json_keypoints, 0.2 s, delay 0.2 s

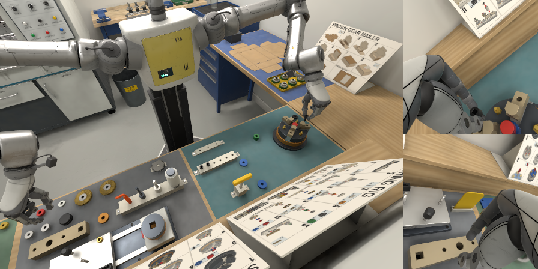R 474 -614 170, 0 1 -100, 71 -70 0, 10, tips 16 33 135, 17 71 136, 7 47 81, -11 43 71. L 586 410 164, -1 0 -100, -99 15 1, 4, tips 16 -35 134, 17 -62 136, 7 -49 68, -11 -46 60. Camera 897 -240 732, -60 27 -75, 47 88 -6
{"right": {"points": [473.1, -614.6, 289.8, 463.0, -603.0, 169.8, 484.4, -624.3, 169.8], "thumb": [15.6, 32.6, 134.5], "index": [16.8, 71.2, 135.7], "middle": [6.7, 46.9, 80.6], "ring": [-10.9, 43.4, 71.1]}, "left": {"points": [586.6, 409.8, 284.5, 574.3, 411.6, 164.5, 597.7, 407.9, 164.4], "thumb": [16.1, -35.3, 134.0], "index": [17.4, -61.8, 135.6], "middle": [7.0, -48.6, 68.1], "ring": [-10.8, -46.0, 60.0]}}

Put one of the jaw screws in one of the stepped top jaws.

{"right": {"points": [473.5, -614.3, 289.8, 463.1, -602.5, 169.8, 484.9, -624.1, 169.8], "thumb": [15.7, 32.6, 134.6], "index": [16.6, 71.6, 135.7], "middle": [6.6, 46.8, 80.5], "ring": [-10.9, 43.4, 71.2]}, "left": {"points": [591.6, 438.7, 260.3, 581.7, 440.5, 140.3, 601.5, 438.1, 140.3], "thumb": [16.8, -45.7, 131.1], "index": [19.2, -50.2, 131.6], "middle": [7.0, -48.6, 68.0], "ring": [-10.7, -46.0, 59.9]}}
